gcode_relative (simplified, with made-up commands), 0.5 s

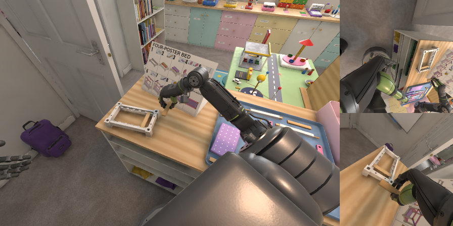R 462 -322 124, 8 1 -100, 83 55 7, 16, tips 15 31 124, 23 61 125, 6 61 126, -10 42 56, -22 42 51. L 490 202 242, -22 -96 -18, -17 -14 98, 96, tips 15 12 123, 21 -106 124, 4 -106 125, -13 -107 122, -28 -104 102. Base. Head -37 49. Camera 85 -47 619, 52 -39 -76, -61 -80 0

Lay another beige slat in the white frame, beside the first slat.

T1 G91 G1 X64.0 Y95.9 Z-13.5 A-0.4 B-1.0 C4.7 S0.7
T1 M100 (thumb) -1.1 -0.2 0.4
T2 G91 G1 X0.2 Y0.7 Z-0.2
